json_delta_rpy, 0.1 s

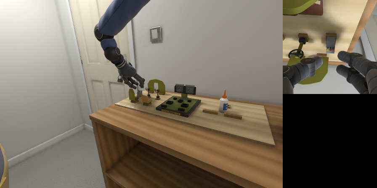R 797 106 86, 64 -4 -76, 6 100 -1, 28, tips 0 -26 177, 15 25 179, -15 25 178. Base. Camera 170 -375 277, 77 56 -30, 57 -82 -7

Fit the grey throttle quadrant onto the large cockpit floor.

{"arm": {"position": {"x": 1.0, "y": -0.9, "z": -6.0}, "rotation": {"roll": 0.5, "pitch": -0.1, "yaw": 0.0}}}
